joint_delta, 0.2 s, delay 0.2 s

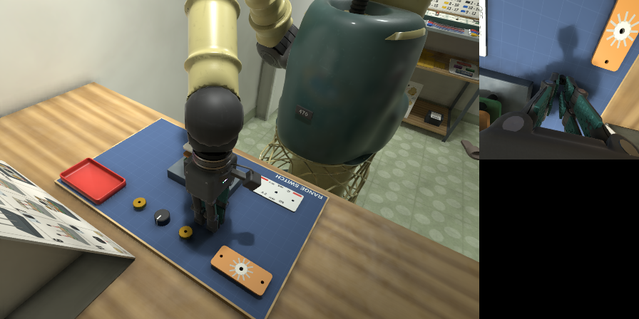R joints 142 -1 37 101 -28 -50 128, 679 94 833, 0 0 -100, 98 20 0, 12. Torso joints 409. Camera 927 346 1291, -59 -47 -65, -68 73 10

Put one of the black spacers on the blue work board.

R499500499500500501500510
